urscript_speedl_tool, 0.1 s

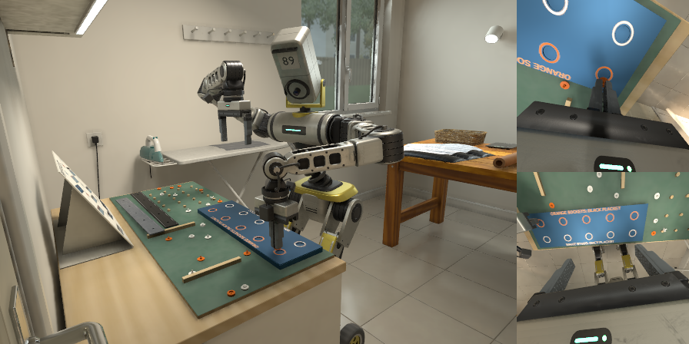R -79 146 1009, 0 100 0, -69 0 73, 110. L 34 388 760, 0 100 0, 70 0 -72, 4. Base. Camera 1245, -1 25 97, 100 4 0

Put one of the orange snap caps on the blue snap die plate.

speedl(in_tool([0.000, 0.000, 0.000, 0.00, 0.00, 0.00]), a=5) # right
rq_move(0) # right
speedl(in_tool([0.028, -0.003, 0.030, 0.00, 0.00, 0.00]), a=5) # left
rq_move(255) # left
set_base([0.000, 0.000, 0.00])
